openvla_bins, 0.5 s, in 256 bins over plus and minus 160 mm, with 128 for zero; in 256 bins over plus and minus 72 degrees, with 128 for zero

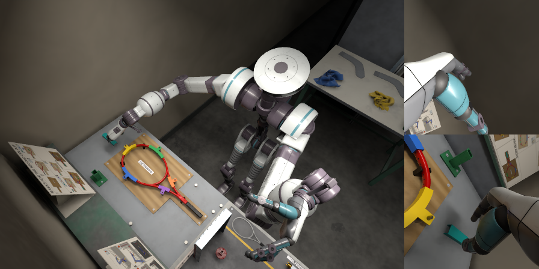R -597 14 1754, -39 16 90, -71 57 -41, 31, tips 21 23 154, 22 93 155, 8 55 92. L 136 240 680, -98 -9 -19, 4 -96 28, 119, tips 21 14 152, 30 -130 154, 6 -130 154. Base. Camera 1596, 5 -56 -83

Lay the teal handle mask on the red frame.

87 117 164 131 120 121 67 128 128 128 128 128 128 128 128 128 128 128 128 128 128 128 255 128 128 128 128 128 128 128 128 128 128 128 128
